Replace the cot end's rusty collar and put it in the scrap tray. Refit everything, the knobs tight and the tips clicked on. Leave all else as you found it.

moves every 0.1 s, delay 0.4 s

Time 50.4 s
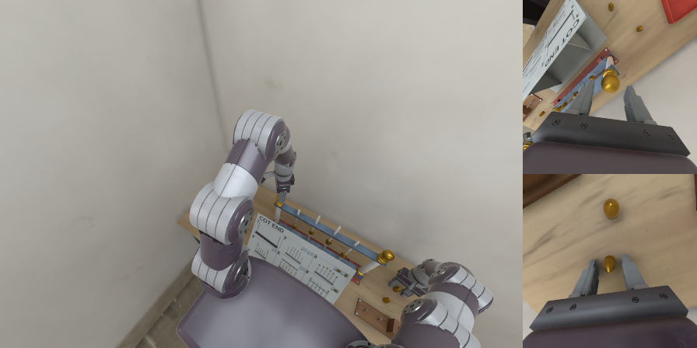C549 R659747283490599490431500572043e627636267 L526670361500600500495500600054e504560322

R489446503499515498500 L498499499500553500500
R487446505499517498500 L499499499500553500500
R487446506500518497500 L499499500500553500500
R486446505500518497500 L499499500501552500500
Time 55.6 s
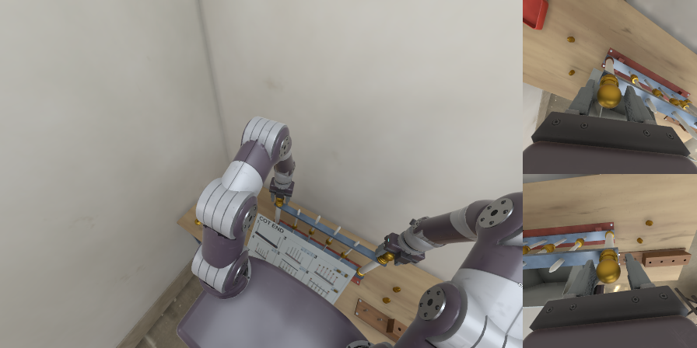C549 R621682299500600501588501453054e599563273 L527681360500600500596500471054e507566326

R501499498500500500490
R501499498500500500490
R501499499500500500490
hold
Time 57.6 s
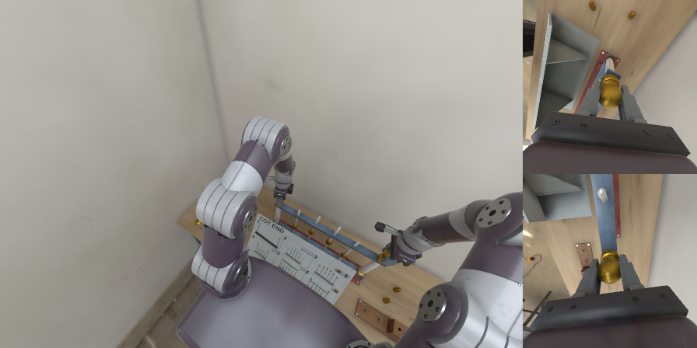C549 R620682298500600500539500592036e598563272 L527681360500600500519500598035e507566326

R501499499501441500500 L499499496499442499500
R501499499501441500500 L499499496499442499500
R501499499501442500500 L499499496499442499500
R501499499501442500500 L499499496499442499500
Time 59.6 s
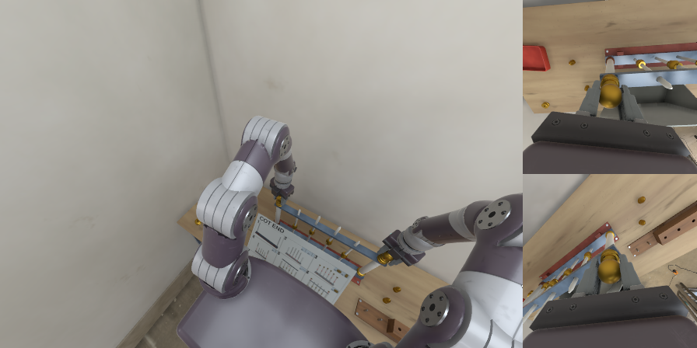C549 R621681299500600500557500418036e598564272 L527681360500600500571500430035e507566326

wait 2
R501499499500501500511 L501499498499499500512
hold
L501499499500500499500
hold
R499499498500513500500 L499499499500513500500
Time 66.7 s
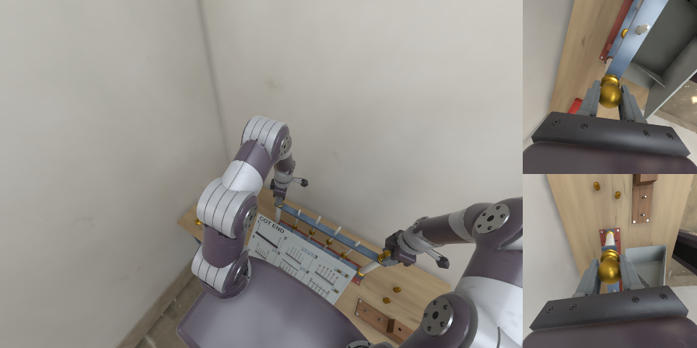C549 R621681298500600500461501408036e597564270 L527681360500600500480500402035e507566326

R501499498500477500500 L501499498500476500500
hold
R501499498500499500500
hold
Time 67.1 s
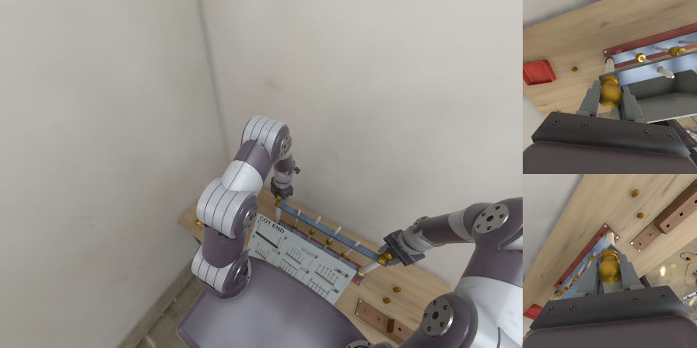C549 R621681299500600500543500410036e597564271 L527681360500600500560500420035e508566326

hold
R501499498500501500511 L501499499500500500512
hold
hold
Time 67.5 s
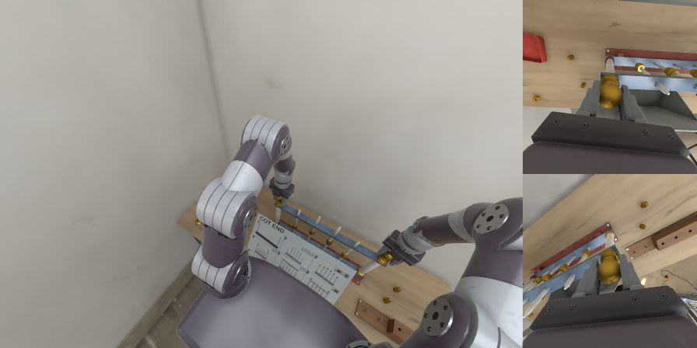C549 R621681299500600500561500421036e597564271 L527681360500600500575500434035e507566326

hold
R499499499500513500500 L499499499500513500500
R498499499500535500500 L499499499500535500500
R499499499500551500500 L499499499500552500500
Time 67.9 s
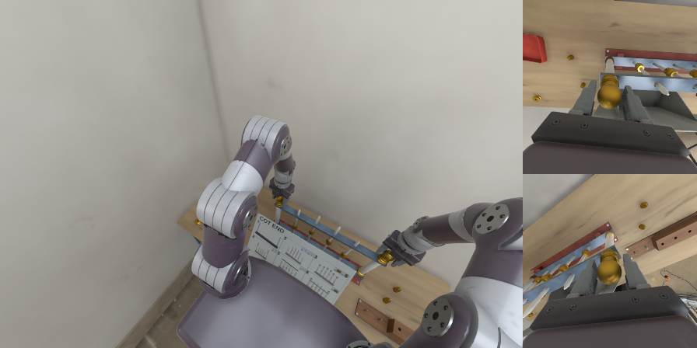C549 R621681299500600500561500420047e597564271 L527681360500600500575500434047e507566326

R499499499500557500500 L499500499500558500500
R500500499500558500500 L500500499500558500500
R499500499500558500500 L500499499500558500500
R499499499499558500500 L499499499500558500500
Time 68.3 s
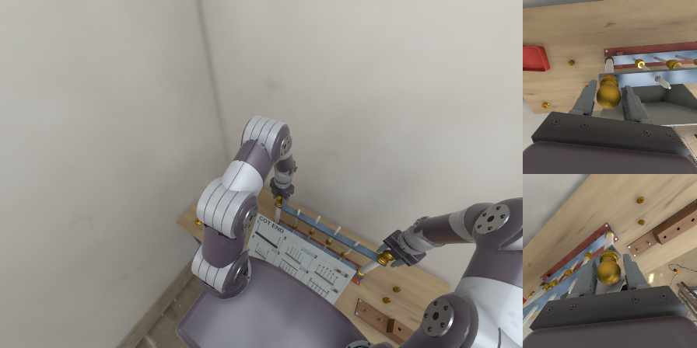C549 R621681299500600500542500409047e597564271 L527681360500600500559500419047e507566326

R499499500499558500500 L499499499500558500500
R500499500500558500500 L499499499500558500500
R499500499500558500500 L500499499500558500500
R499499498500558500500 L500499499500557500500
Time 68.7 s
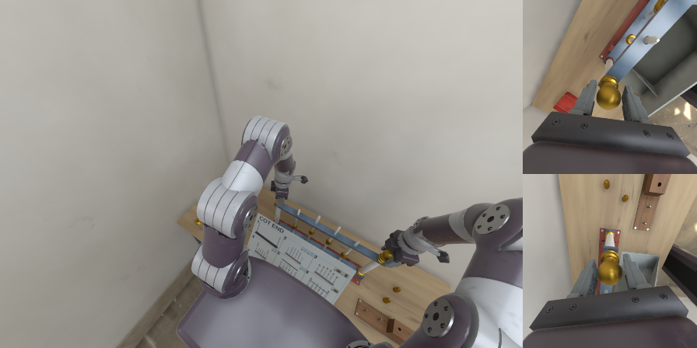C549 R621681299500600501461501408047e597564271 L527681360500600500480500402047e507566326

R499499499500558500500 L499499499500558500500
R500499499500558500500 L499499499500558500500
R500499499500558500500 L499500499500558500500
R499499499500558500500 L500500499500558500500
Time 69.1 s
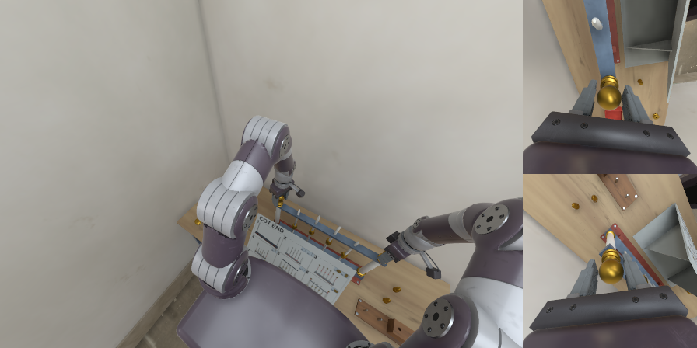C549 R621681299500600500406500467047e597564271 L527681360500600500414499450047e507566326

R499499499500558500500 L499499499500558500500
R499499499500558500500 L499499499501558500500
R500499499500558500500 L499499499501558500500
R499499500500558500500 L500499499500558500500
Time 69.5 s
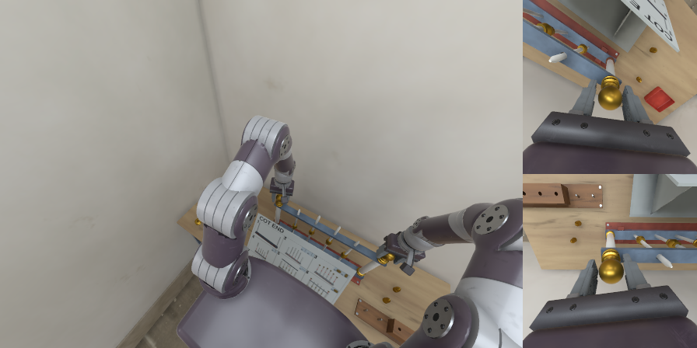C549 R621681299500600500412500548047e597565271 L527681360500600500405500530047e507566326

R499500499500558500500 L500499500500558500500
R499500499500558500500 L499499500500558500500
R500499499500558500500 L499499499501558500500
R500499499500558500500 L499499499501558500500
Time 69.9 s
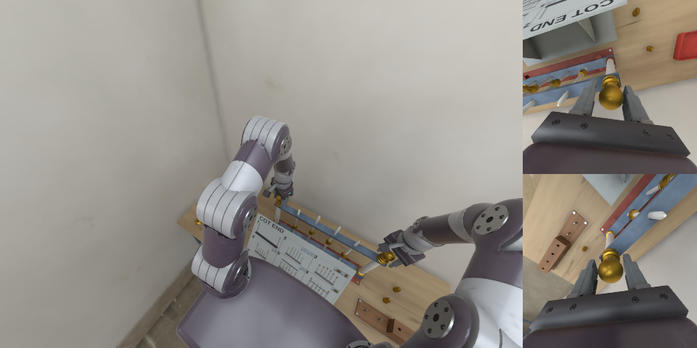C549 R621681299500600500477500597047e597565270 L527681360500600500458500591047e507566326

R499499499500558500500 L499500499501558500500
R499499499500558500500 L499500499500558500500
R499499500500558500500 L499499499500558501500
R500499500500558499500 L500499499501558500500
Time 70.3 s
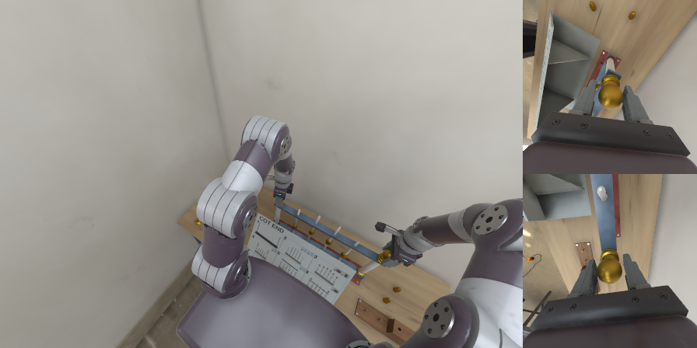C549 R621681299500600500557500582047e597565270 L527681360500600500539500592047e507566326

R500499499500558499500 L500499499501558500500
R499499499500545500500 L499499499500546500500
R499499499500523500500 L499499499500523500500
L499499499500506500500
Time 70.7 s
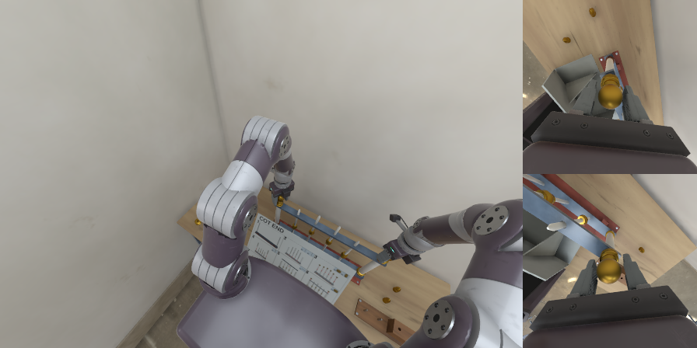C549 R621681299499600500599501513047e597565270 L527681360500600499595500532047e507566326

hold
R500500499500500500460 L500499499500500500460
R500500499500500500460 L500500499500500500460
R499499499500500500460 L500500499500500500461
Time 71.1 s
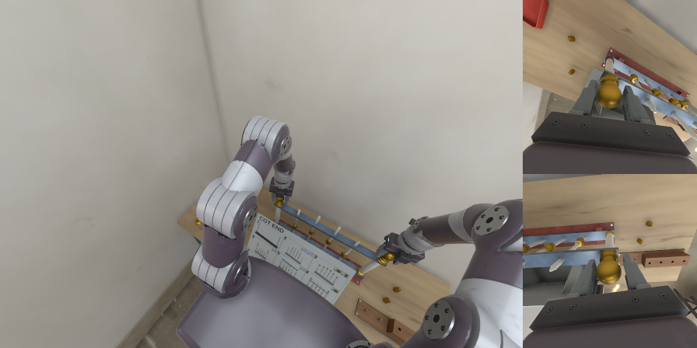C549 R621681299500600500588500453047e597565270 L527681360500600500596500471047e507566326

hold
hold
R501499499500500500464
hold
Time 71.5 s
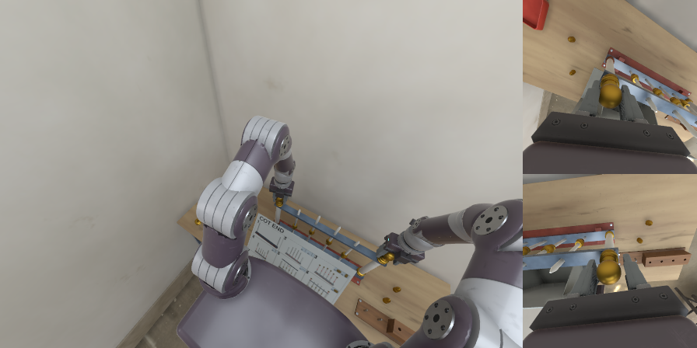C549 R621681299500600500588500452047e597565270 L527681360500600500595500470035e507566326

hold
R501499499500487500500 L500500499500487500500
R501499499500465500500 L500500499500465499500
R501499499500449500500 L500499499500448499500
R501499499500443500500 L500499499500442499500
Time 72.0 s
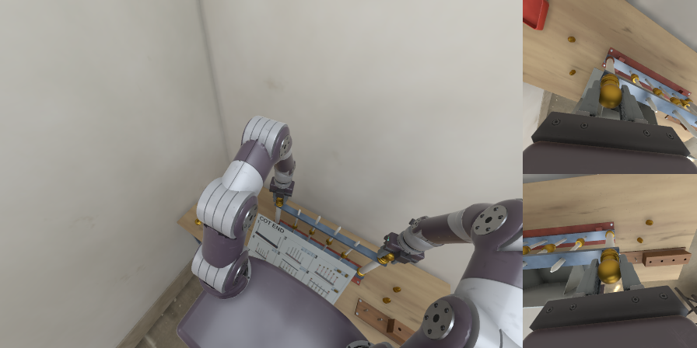C549 R621681299500600500588500452036e597565271 L527681360500600500595500470035e508566326

R501499499501441500500 L500499499500442499500
R501499499501441500500 L500499499500442499500
R501499499500441500500 L499499499500442499500
R501499499500441500500 L499499499500442499500
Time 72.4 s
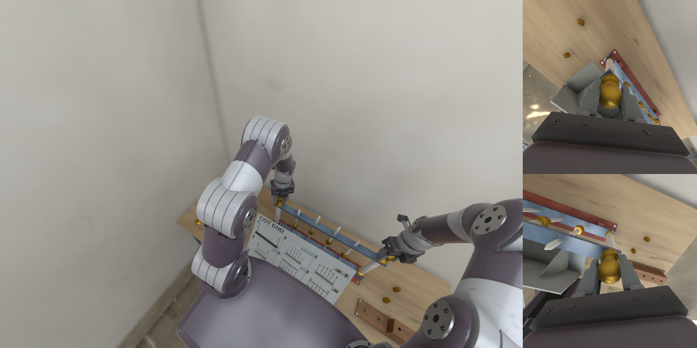C549 R620681299500600500600500502036e596565271 L527681360500600500597500523035e507566326

R501499499500441500500 L499499498500442499500
R501499499500442500500 L499499498500442500500
R501499499500442500500 L498499498500442500500
R501499499500441500500 L498499497500442500500
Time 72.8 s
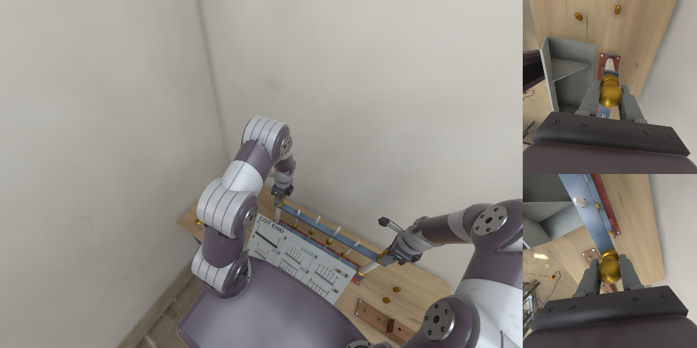C549 R620681299500600500565500576036e596565270 L527681360500600500549500587035e507566326

R501499499500441500500 L498500497500441500500
R501499499501441500500 L499499497500442500500
R501499498501441500500 L499499496499442500500
R501499498501441500500e503499503 L499499496499442500500e500501500
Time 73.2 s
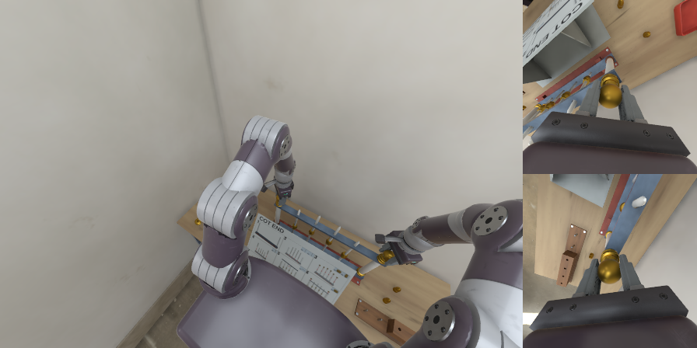C549 R620681298500600500488500599036e596565270 L527681360500600500468500595035e507566326

R501499499501441500500 L499499496499442499500
R501499499500442500500 L499499496499442499500
R501499498500441500500 L500499496499442499500
R501499498500441501500 L500499496499442499500
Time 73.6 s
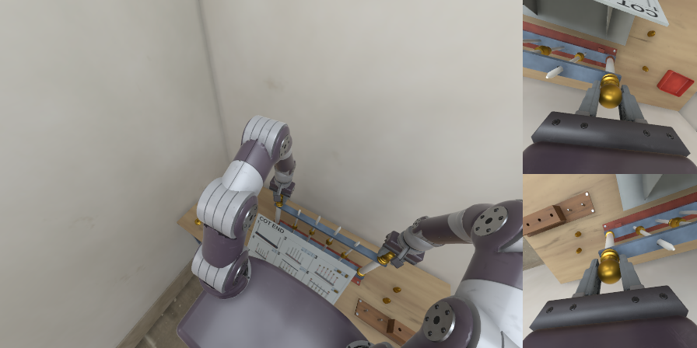C549 R621681298500600500418500557036e597565270 L527681360500600500408500539035e507566325

R501499498500441501500 L501499496500442499500
R501499498500441501500 L501499496500441499500
R501499498500442500500 L501499496500442499500
R501499498500442500500 L501499496500442499500
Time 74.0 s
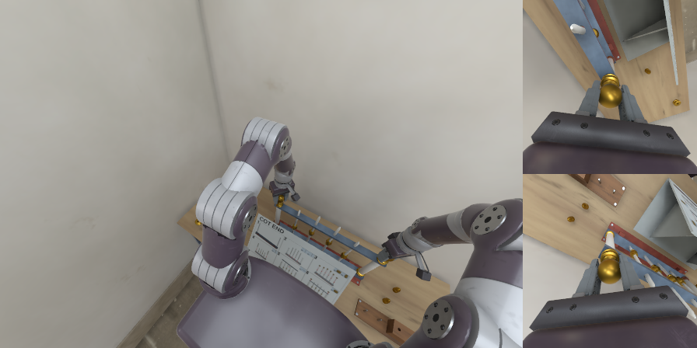C549 R621682298500600500403500477036e597565270 L527681360499600500409499458035e507567325

R501499498500441500500 L501499497500442499500
R501499498500442500500 L502499497500442500500
R501499499500442500500 L502499497500442500500
R501499499500442500500 L502499498500442500500
